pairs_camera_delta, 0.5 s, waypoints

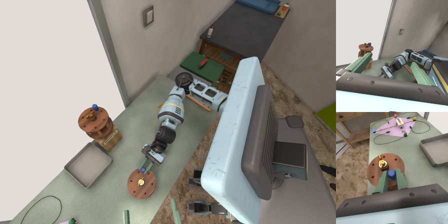R -119 281 749, -53 83 15, -79 -55 26, 22. L -45 247 386, -21 -78 58, 97 -21 7, 110. Base. Camera 1757, 5 -51 -86

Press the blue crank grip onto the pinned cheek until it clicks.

R: position x=-1 y=+8 z=+15 grip=-22 | base forward=+0 left=+0 turn_left=+0.0
